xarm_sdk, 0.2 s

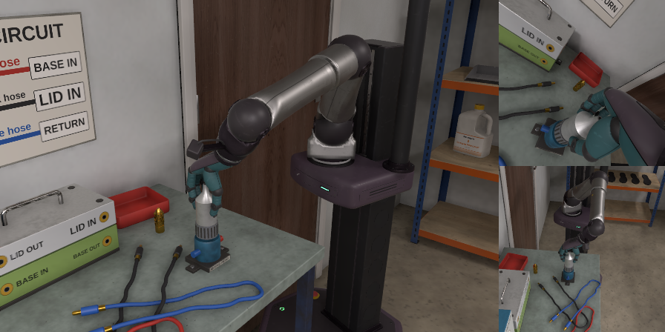R 586 196 131, 0 1 -100, 17 -99 -1, 36, tips 16 22 124, 21 73 125, 4 73 125, -13 71 122, -27 73 109. Base. Camera 1002 992 582, -51 -77 -37, -84 55 0
arm.set_servo_cartesian([585.5, 196.2, 130.7, -179.7, -0.1, 9.8])
arm.set_gripper_position(317)
arm.move_thumb(16.2, 22.4, 123.6)
arm.move_index(20.9, 73.5, 125.2)
arm.move_middle(4.3, 73.0, 124.6)
arm.move_ring(-12.6, 71.0, 122.0)
arm.move_little(-27.3, 72.5, 108.8)
base.move(0.0, 0.0, 0.0)

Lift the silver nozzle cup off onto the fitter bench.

arm.set_servo_cartesian([583.4, 196.4, 131.5, -179.7, 0.0, 45.1])
arm.set_gripper_position(178)
arm.move_thumb(17.4, 52.4, 113.9)
arm.move_index(20.4, 54.4, 120.8)
arm.move_middle(4.3, 65.5, 122.7)
arm.move_ring(-12.6, 69.4, 122.0)
arm.move_little(-27.3, 71.1, 108.7)
base.move(-0.1, -0.1, 0.0)
